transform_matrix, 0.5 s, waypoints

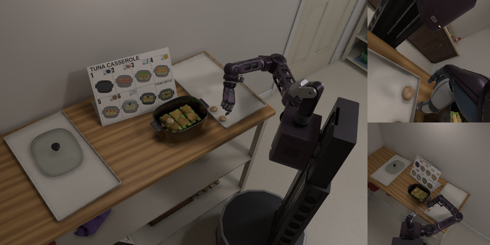R 391 -154 79, 25 17 -95, -55 83 0, 33, tips 13 8 105, 13 70 106, 5 37 62, -8 34 56, -18 33 50. Base. Camera 209 1154 1398, 19 -64 -74, -93 -35 6
matrix: -0.798 -0.550 0.246 0.391 -0.524 0.835 0.167 -0.154 -0.297 0.005 -0.955 0.079; gripper: 0.033; thumb: 0.013 0.008 0.105; index: 0.013 0.070 0.106; middle: 0.005 0.037 0.062; ring: -0.008 0.034 0.056; little: -0.018 0.033 0.050
base: 0.000 0.000 0.000

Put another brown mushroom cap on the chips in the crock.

matrix: -0.798 -0.550 0.246 0.391 -0.527 0.835 0.160 -0.154 -0.293 -0.002 -0.956 0.018; index: 0.013 0.071 0.106
